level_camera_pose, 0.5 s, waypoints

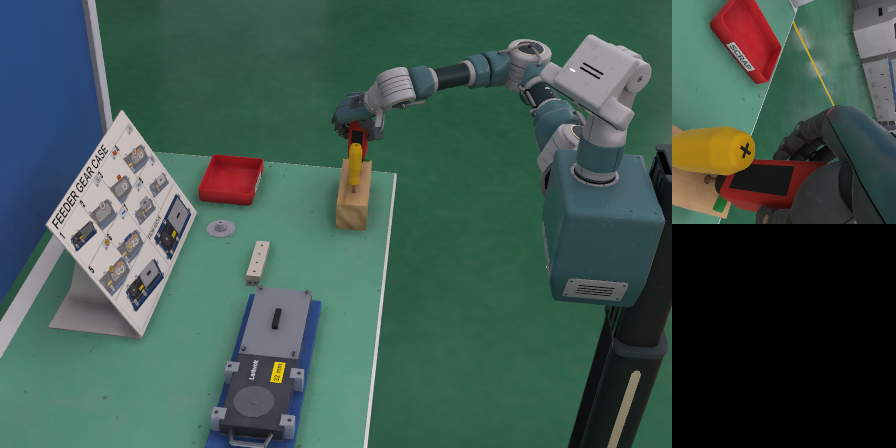R 78 1056 1736, 16 88 46, -96 2 30, 40, tips 16 16 125, 21 70 126, 5 71 125, -12 72 121, -28 67 109. Base. Camera 1236, 2 60 80, 100 -3 0
R519764684516588546404502530040t500500500i500500500m500500500r500500500l500500500 B500500500

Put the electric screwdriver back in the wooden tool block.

R519764684516588546404502530060t499492500i500514500m500513500r500513500l501517500
